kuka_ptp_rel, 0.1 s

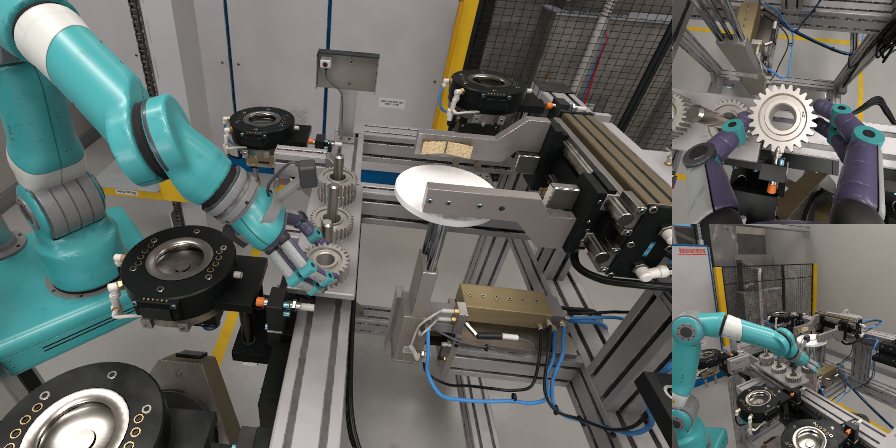R joints 77 10 102 35 49 6, 268 -423 134, 59 -41 -69, -57 -82 -1, 52, tips 0 -35 122, 10 32 123, -10 32 123. Torso joints 582. Camera 28 -703 471, 54 59 -60, 76 -64 6

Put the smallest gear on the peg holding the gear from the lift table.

PTP_REL {A1 -2.42, A2 -2.05, A3 0.61, A4 -1.86, A5 0.43, A6 2.23}
GRIP(37.5)
